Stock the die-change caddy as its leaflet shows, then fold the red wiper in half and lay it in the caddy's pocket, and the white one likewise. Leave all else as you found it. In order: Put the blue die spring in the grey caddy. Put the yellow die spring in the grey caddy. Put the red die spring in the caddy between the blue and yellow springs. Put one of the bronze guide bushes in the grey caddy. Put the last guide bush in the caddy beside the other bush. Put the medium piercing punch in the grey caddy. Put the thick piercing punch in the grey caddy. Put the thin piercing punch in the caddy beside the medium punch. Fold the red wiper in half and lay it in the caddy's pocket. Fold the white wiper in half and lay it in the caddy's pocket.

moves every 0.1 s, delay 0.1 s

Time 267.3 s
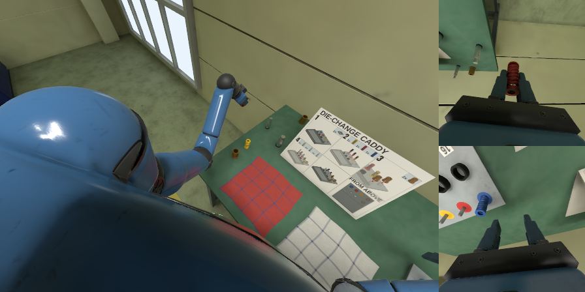C558 R675661231533593518453500588051e586645211 L532645406545578543443488581024e480637315

R468492541502495499500
R466492540502495499500
R464492539502495500500
R463492538502495500500
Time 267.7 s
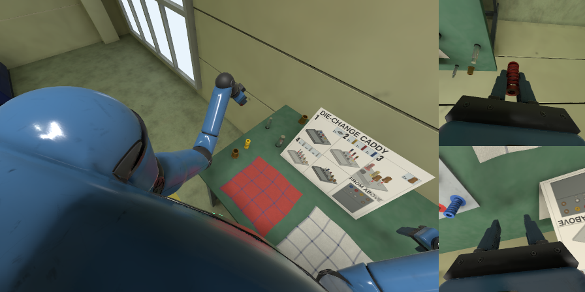C558 R660657250533592522446499584051e578648216 L531645407544578544443487581024e479637316

R462492537502494500500
R461493536502494500500
R460494535502495501500
R460495535502495501500
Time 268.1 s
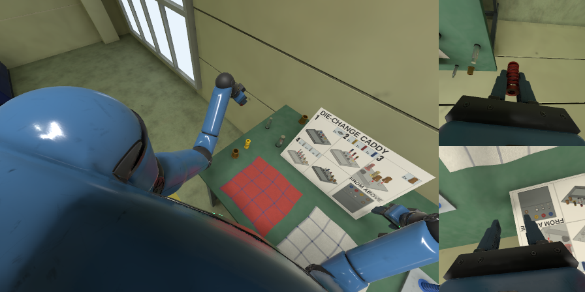C558 R644654266532591527439498580051e571650219 L531645407544578544443487581024e480637315

R460497536502495501500
R460499537502495501500
R462500538502495502500
R463501539501495502500
